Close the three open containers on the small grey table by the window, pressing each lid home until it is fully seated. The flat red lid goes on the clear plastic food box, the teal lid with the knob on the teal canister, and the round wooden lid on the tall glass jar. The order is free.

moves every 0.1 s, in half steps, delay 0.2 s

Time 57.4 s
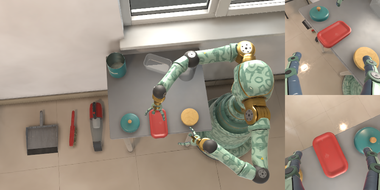C570 R499917372486587452404501529083t500450596i500550596e547887439 L537916346440566545559499580083t500550596i500451597e618892296

Rt500484490i500516490
Rt500481485i500520485
Rt500485487i500517487
hold
hold
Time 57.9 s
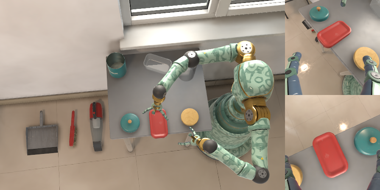C570 R499917372486587452404501529083t500432585i500566586e547887439 L537916346440566545559500580083t500550596i500451597e618892296

hold
Rt500499499
R505508504502494501500t500505504i500495504
R508524506507484501500t500505504
R512548507510476500500t500505504i500495504
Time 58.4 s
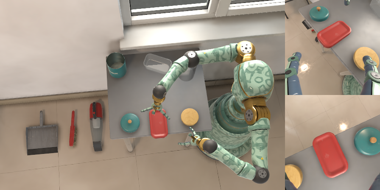C570 R499918372487587452404500527083t500428580i500571582e547887439 L537916346440566545559500580083t500550596i500451597e618892296

R515572507510472500500t500504503i500498502
R518586509511470499500i500494504
R518590509513470500500i500499501
R517580508510472500500t500502502i500495503
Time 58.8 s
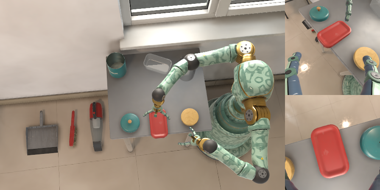C570 R501929373495590457401499511083t500434585i500566586e548891438 L537916346440566545559499581083t500550596i500451597e618892296

R512562507507478501500t500500501i500502498
R508538506506486499500t500499500
R505516504t500499499i500503498
hold
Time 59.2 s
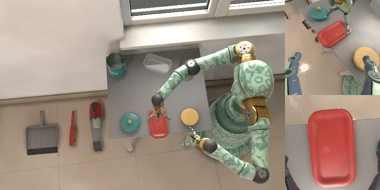C570 R504946374503593463400500492083t500435586i500564587e550900432 L537916346440566545559500580083t500550596i500451597e618892296

hold
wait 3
R502496501
hold
hold
